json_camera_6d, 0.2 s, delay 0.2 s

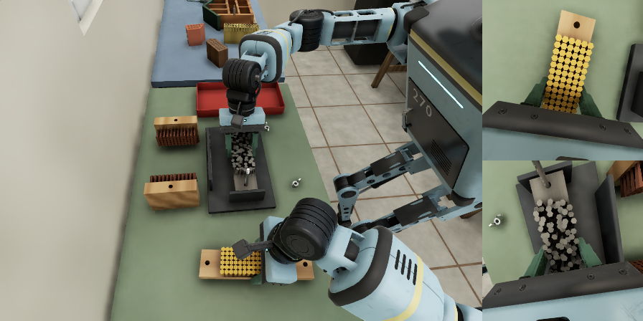R 1 -25 694, -1 82 58, -99 6 -10, 56. L 34 221 538, -34 57 75, 1 -79 61, 56. Base. Camera 596, 4 -60 -80
{"right": {"position": [0.001, -0.025, 0.694], "rotation": [0.112, 0.573, -0.812, -0.994, 0.059, -0.096], "gripper": 0.056}, "left": {"position": [0.034, 0.221, 0.538], "rotation": [-0.942, -0.210, -0.262, 0.008, -0.794, 0.607], "gripper": 0.056}, "base": [0.000, 0.000, 0.000]}

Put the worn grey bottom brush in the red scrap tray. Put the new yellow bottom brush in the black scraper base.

{"right": {"position": [0.005, -0.077, 0.623], "rotation": [0.112, 0.571, -0.813, -0.994, 0.056, -0.097], "gripper": 0.046}, "left": {"position": [0.037, 0.172, 0.478], "rotation": [-0.934, -0.300, -0.194, 0.129, -0.789, 0.600], "gripper": 0.046}, "base": [0.000, 0.000, 0.000]}
